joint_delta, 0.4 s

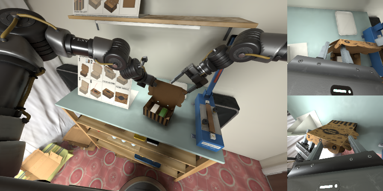R joints 115 38 -110 98 -45 35 1, 554 -140 184, -1 61 -79, -27 -76 -59, 83. L joints 115 18 -110 108 -44 -17 -32, 601 5 164, 55 -43 -72, -56 -83 7, 38. Torso joints 736. Base. Camera 132 8 511, 72 7 -69, 10 -100 0

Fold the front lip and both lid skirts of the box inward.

R497499508519499469534487 L532434494501399465658478 B500500500
